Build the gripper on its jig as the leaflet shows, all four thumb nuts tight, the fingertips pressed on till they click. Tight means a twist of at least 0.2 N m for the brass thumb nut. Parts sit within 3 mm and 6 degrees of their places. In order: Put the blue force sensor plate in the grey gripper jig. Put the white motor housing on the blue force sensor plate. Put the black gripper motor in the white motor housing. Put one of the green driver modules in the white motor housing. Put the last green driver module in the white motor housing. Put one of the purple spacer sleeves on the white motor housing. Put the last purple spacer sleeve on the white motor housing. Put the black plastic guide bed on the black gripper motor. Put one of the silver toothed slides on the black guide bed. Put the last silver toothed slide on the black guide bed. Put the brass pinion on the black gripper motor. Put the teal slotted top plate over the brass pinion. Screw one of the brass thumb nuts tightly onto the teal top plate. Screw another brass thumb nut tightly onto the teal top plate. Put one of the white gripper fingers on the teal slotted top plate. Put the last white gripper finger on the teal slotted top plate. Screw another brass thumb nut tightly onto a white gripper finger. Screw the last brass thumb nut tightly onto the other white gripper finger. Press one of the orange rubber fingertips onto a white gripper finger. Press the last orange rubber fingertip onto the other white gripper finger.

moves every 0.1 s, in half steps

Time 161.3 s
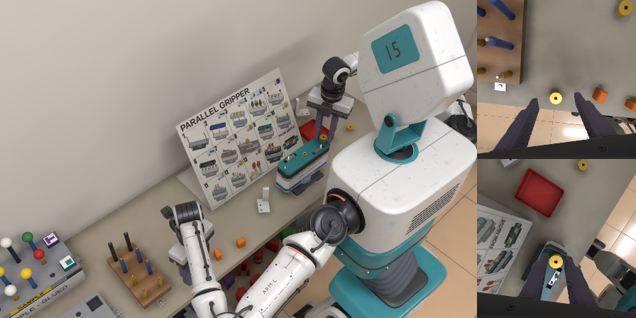C548 R566778520500600500592500462031e636704547 L468802415500600501556499583066e492740344

R500502500500382500500e498514504
R500502500500382500500
R500500500502382501500
R500500500502384501500
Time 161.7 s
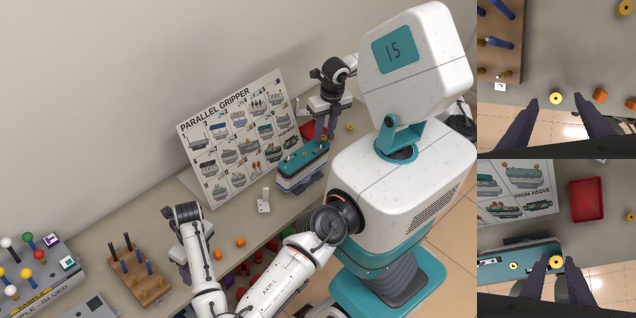C548 R566778520500600500588500548031e636707548 L468802415500600501556499583066e492740344

R500500500500384500500e500514504
R500500500500382500500
R500500500500382500500
R500502500500382500500e501512503
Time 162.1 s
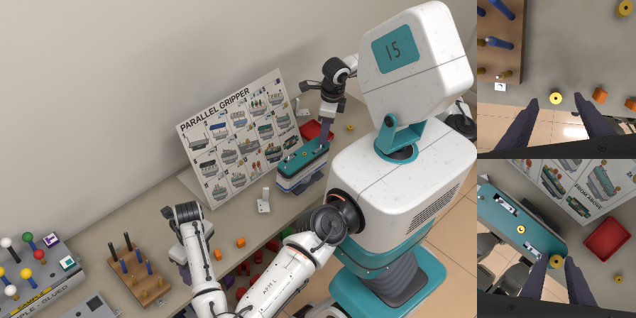C548 R566778520500600500519500598031e636711549 L468802415500600501556499583066e492740344

R500500500499384502500
R500500500500384500500
R500500500500382500500
R500500500500382500500e499508502
